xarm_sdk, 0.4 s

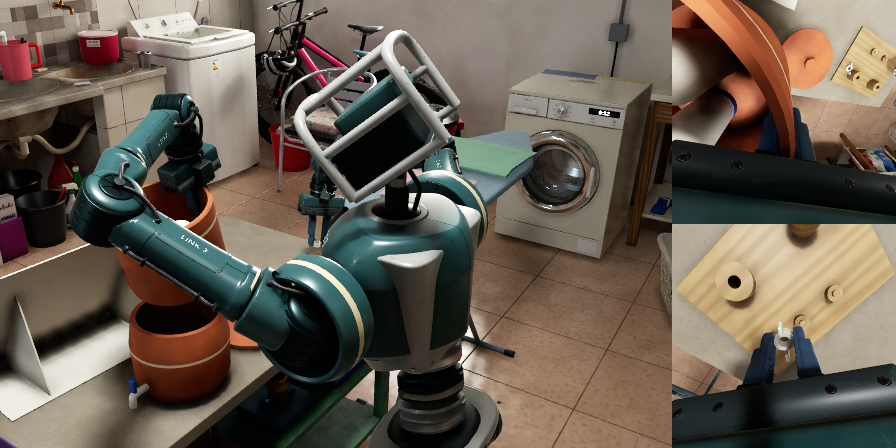R 487 -433 76, -1 21 -98, 64 76 16, 22. L 427 30 339, -1 -22 -98, 0 -98 22, 9. Base. Camera -447 901 865, 50 -76 -41, -84 -55 0
right.set_servo_cartesian([487.2, -433.5, 75.6, 170.8, -7.9, 141.2])
right.set_gripper_position(168)
left.set_servo_cartesian([426.7, 29.9, 339.1, 167.4, 0.5, -0.4])
left.set_gripper_position(66)
base.move(0.0, 0.0, 0.0)

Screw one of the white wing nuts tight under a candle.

right.set_servo_cartesian([468.2, -327.4, 114.5, 150.1, -30.7, 141.0])
right.set_gripper_position(91)
left.set_servo_cartesian([426.4, 45.3, 362.3, 154.1, 0.2, -0.5])
left.set_gripper_position(0)
